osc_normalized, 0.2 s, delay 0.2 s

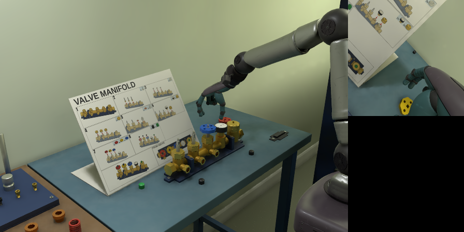R 606 -57 94, 0 0 -100, 96 27 0, 63, tips 15 8 124, 23 85 125, 6 85 125, -10 40 66, -21 39 59. Base. Camera -217 966 632, 65 -65 -38, -71 -70 -1

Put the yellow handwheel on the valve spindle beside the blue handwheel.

[0.064, -0.083, -0.082, 0.003, 0.004, -0.014, -0.30, 0.000, 0.000, 0.000, 0.000, 0.000, 0.000, 0.000, 0.000, 0.000, 0.000, 0.000, 0.000, 0.000, 0.000, 0.000, 0.000, 0.000, 0.000]
